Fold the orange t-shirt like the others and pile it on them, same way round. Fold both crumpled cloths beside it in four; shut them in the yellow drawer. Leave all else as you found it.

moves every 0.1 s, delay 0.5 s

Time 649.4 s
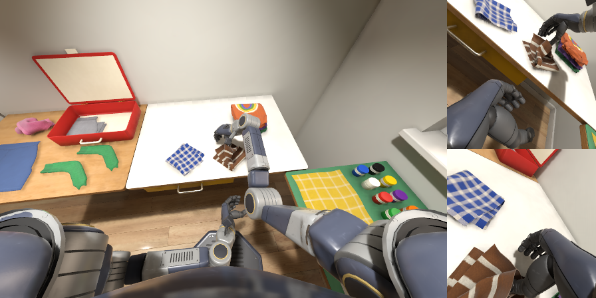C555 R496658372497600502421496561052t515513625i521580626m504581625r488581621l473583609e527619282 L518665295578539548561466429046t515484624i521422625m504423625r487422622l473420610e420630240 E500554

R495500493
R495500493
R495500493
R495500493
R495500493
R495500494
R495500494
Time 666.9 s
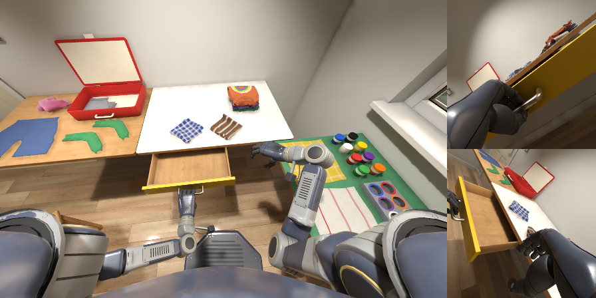C555 R537641333481597515424476561052t515513625i521580626m504581625r488581621l473583609e544634250 L459689312493574566508567426000t517451620i522443623m505453625r488445620l473424609e405622239 E500554

L501498488
Lr500502500
Ll500502500
hold
hold
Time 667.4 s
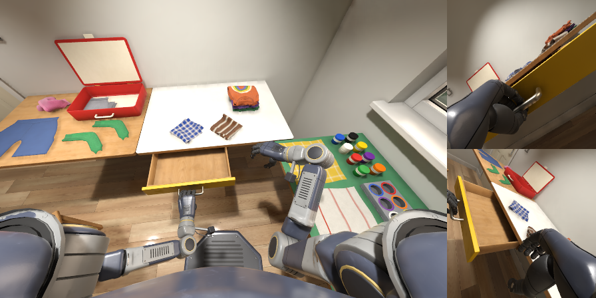C555 R537641333481597515424476561052t515513625i521580626m504581625r488581621l473583609e544634250 L459689311493574566507567426000t517450620i522443624m504452625r488445621l473425609e405622239 E500554

L500498493
L501498490r501502499l500502500
L501498488
L501498488
L501498488t504476485r500502500l500502500
L501498488
L501498490
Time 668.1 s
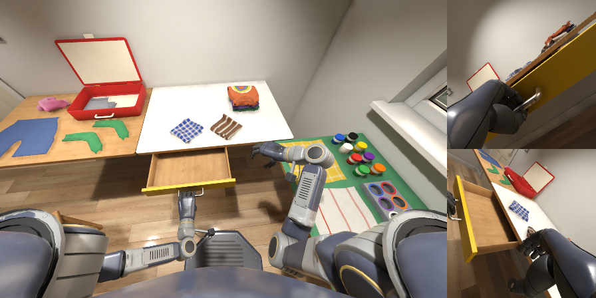C555 R537641333481597515424476561052t515513625i521580626m504581625r488581621l473583609e544634250 L459689309493575566507567426000t517450620i522443624m504452625r487446621l472427609e404622239 E500554

Lr500503499l501502500
L500498494
Li498513494l500503500
hold
Lt503481489i499510496m501512493
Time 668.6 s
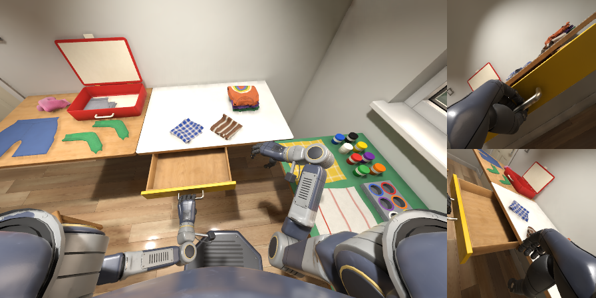C555 R537641333481597515424476561052t515513625i521580626m504581625r488581621l473583609e544634250 L460689306493575566507567426000t517450620i522443624m504452625r488446622l472430609e404622238 E500554

L500499495t501493497i500503499m500504498r500501500l501499500
Lt500501500i501499500m500499500r500499500l501498500
L500500495t500502500i500498500m500498500r500498500l501496500
L500501495t500503500i500497500m500498499r500497500l500495500
L500501495t500504500i500497500m500498499r500496500l500495500
L500501495t499517503i500486501m500481501r500488499l499492500
L500502495t499525503i500477500m500476498r500483499l500485500
L500502495t499523503i499479500m501478497r500484498l500489500
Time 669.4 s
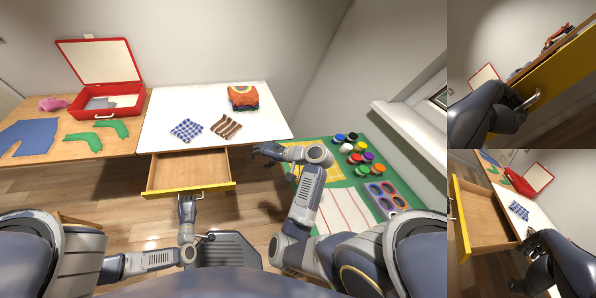C555 R537641333481597515424476561052t515513625i521580626m504581625r488581621l473583609e544634250 L460689305493574566507567426000t516451620i522441624m504450626r487445622l473432609e404622238 E500554

L500502496t500515501i499492500m501491498r501489499l501496499
L501502497t500507501i499503501m500499501r501497500l501504499e501501504
L501501497i500508501r500501501l500503500
L500501497i500507500m500502501l500505500
L500501497t500501500m500501500
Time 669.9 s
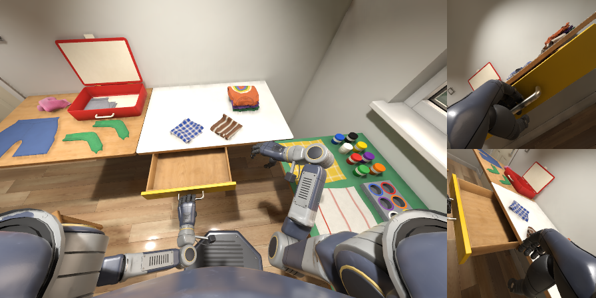C555 R537641334481597515424476561052t515513625i521580626m504581625r488581621l473583609e544634251 L460690304493574567508567426021t516466623i522427625m504432626r487432622l472421610e405622239 E500554

L501501497
hold
Ll500503500
Li500502500
Ll500504500
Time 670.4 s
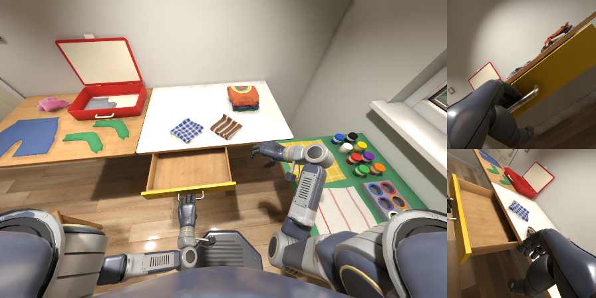C555 R537641334481597515424476561052t515513625i521580626m504581625r488581621l473583609e544634251 L460691303493574566508567426042t515481624i521423626m504424625r487424622l472419609e405623240 E500554

Li500503500r501501499
Ll501505500e502500490
Le504500480
Lr500501500e506501476
Ll501505500e507500476
Le508500476
Le510500477
Li499503500l501506501e511499477
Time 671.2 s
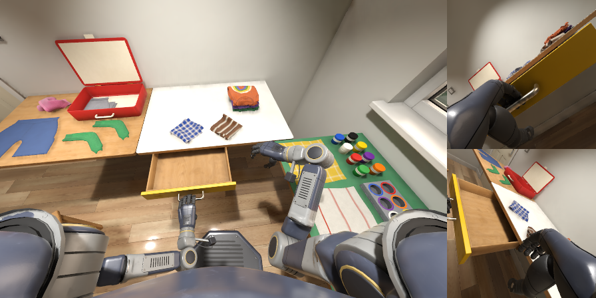C555 R537641334481597515424476561052t515513625i521580626m504581625r488581621l473583609e544634251 L460691302493574566508567426042t515481624i521424625m504425625r488424621l472421609e405623238 E500554

Le512499478
Le513499479
Lr499501500e514499479
Le515498480
Li500502499e516498481
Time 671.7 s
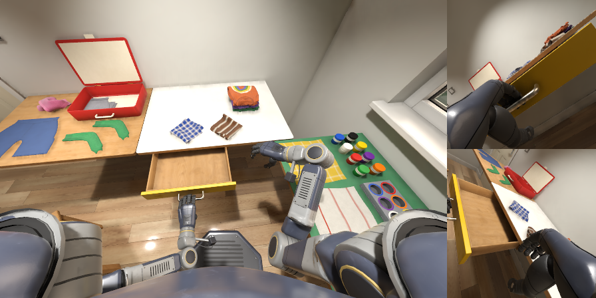C555 R537641334481597515424476561052t515513625i521580626m504581625r488581621l473583609e544634251 L460691302493574566508567426042t515481624i521425625m504425625r488424621l472421609e409623225 E500554

Li501502499e517498482
Le518498483
Ll501505499e519498484
L500501497r501501500e518497485
R500499499 L500498497e513497488
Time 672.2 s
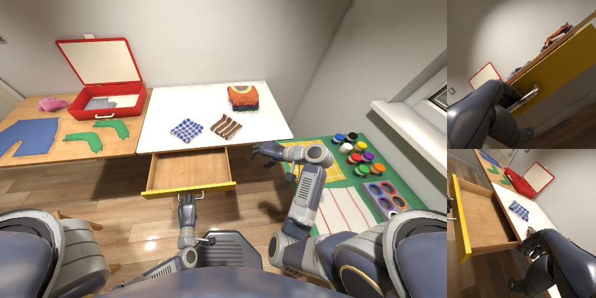C555 R537641334481597515424476561052t515513625i521580626m504581625r488581621l473583609e544634251 L460690303493574567508567426041t515481624i520425626m504425625r487425621l472422610e416622214 E500554

R499498500 L501494497i500501500l501505500e507496490
R498497501 L501491496
R498496502 L500489497r500500501l500503500
R498496502 L500487498l499497500
R499497502 L500486499r500499500l499495500
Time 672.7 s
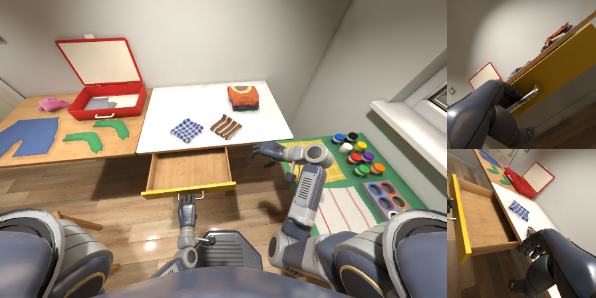C555 R537641334481597515424476561052t515513625i521580626m504581625r488581621l473583609e544634251 L460690303493574567507567426041t515481624i521426625m504425625r487425621l472422609e426621205 E500554

R499496503 L500486499i500499500
R499496503 L500485500
R498496504 L499483500499501500500
R498495505 L499481500497502500500
R498494506 L498480500496503500500
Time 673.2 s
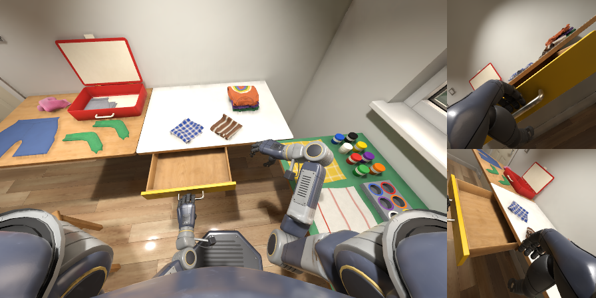C555 R536640335481597515424476561052t515513625i521580626m504581625r488581621l473583609e543633253 L460686302493575566508567426041t515481624i521426625m504425625r488425622l473427609e427618200 E500554

R499494506 L497479501496503500500
R499494507 L496477501496503499500
R498493508 L496476501497503499500e501487488
R498493509 L495476501497502500500e504488488
R498493510 L495476502496503500500e509488487
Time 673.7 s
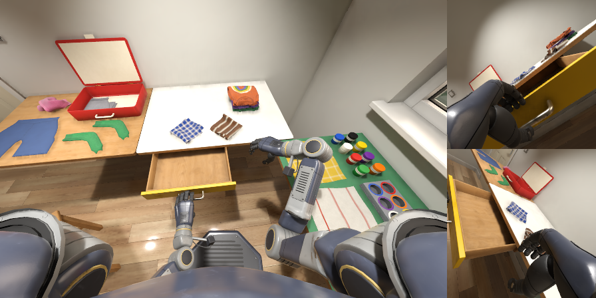C555 R535638337481597515424476561052t515513625i521580626m504581625r488581621l473583609e542633256 L460678302494576565507566425041t515481624i521425625m504425625r488424622l473422609e427614195 E500554

R498493510 L494476504496506500500
R498493510 L494476506496508500500
R497493511 L493477508496508501500
R497494512 L493477510497508501500e566503499
R497494512 L492476514497509500500e564512513
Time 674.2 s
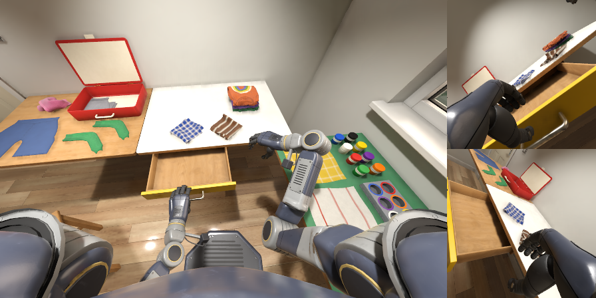C555 R534634342481597515424476561052t515513625i521580626m504581625r488581621l473583609e540631262 L458665303498581559503559419041t515482624i521425625m504425625r488424622l473422609e428607188 E500554

R497493513 L490475517496509500500e543522526
R495492515 L488475519495509500500
R495492516 L486476521495510500500
R495492517 L485474523495510500500
R495492517 L485473523495509501500
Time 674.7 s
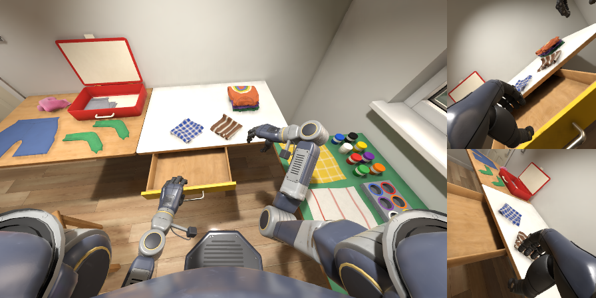C555 R533631349481597515424476561052t515513625i521580626m504581625r488581621l473583609e539629270 L455652307504585553491553415041t515482624i521425625m504425625r488424622l473422609e449603183 E500554

R496494512 L490481516496506501500
hold
L501499499
hold
hold
